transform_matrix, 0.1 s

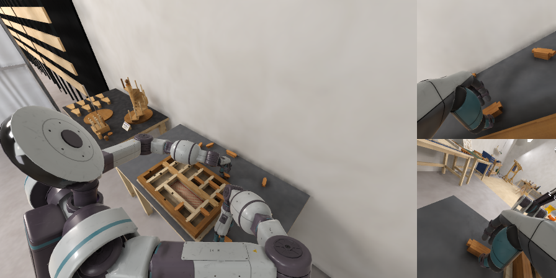R 470 -275 830, -1 -1 -100, -100 -10 1, 33, tips 21 31 153, 34 85 155, 9 85 154. L 807 3 832, 0 0 -100, -99 -17 0, 33, tips 21 -31 153, 33 -85 155, 9 -84 154. Base. Camera 135 -567 1848, 53 57 -63, 69 -72 -6
right matrix: 0.098 -0.995 -0.006 0.470 -0.995 -0.098 -0.006 -0.275 0.005 0.007 -1.000 0.830; gripper: 0.033; thumb: 0.021 0.031 0.153; index: 0.034 0.085 0.155; middle: 0.009 0.085 0.154
left matrix: 0.165 -0.986 -0.001 0.807 -0.986 -0.165 0.004 0.003 -0.004 0.000 -1.000 0.832; gripper: 0.033; thumb: 0.021 -0.031 0.153; index: 0.033 -0.085 0.155; middle: 0.009 -0.084 0.154
base: 0.000 0.000 0.000

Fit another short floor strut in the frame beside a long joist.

right matrix: 0.099 -0.995 -0.005 0.469 -0.995 -0.099 -0.005 -0.274 0.005 0.006 -1.000 0.817; thumb: 0.022 0.031 0.153
left matrix: 0.165 -0.986 0.001 0.807 -0.986 -0.165 0.004 0.003 -0.004 -0.001 -1.000 0.818
